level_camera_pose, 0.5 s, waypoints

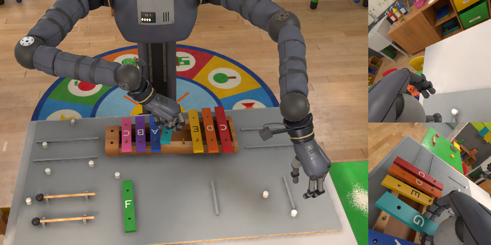R -42 993 976, 0 100 0, 100 0 -9, 25, tips 15 28 124, 24 68 125, 7 67 125, -10 42 56, -22 41 51. L 321 964 728, 0 100 0, -51 -1 86, 36, tips 15 -21 125, 24 -72 126, 7 -72 126, -10 -40 66, -22 -40 59. Camera 1104, 1 71 71, 100 -1 0
R490748494500600500600500491025t500500500i500500500m500500500r500500500l500500500 L580741432500600500449499586036t500500500i500500500m500500500r500500500l500500500

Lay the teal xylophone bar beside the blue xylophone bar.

R490752496500600500600500509010t502519494i499491498m500490496l501500500 Lr500500499l501500498
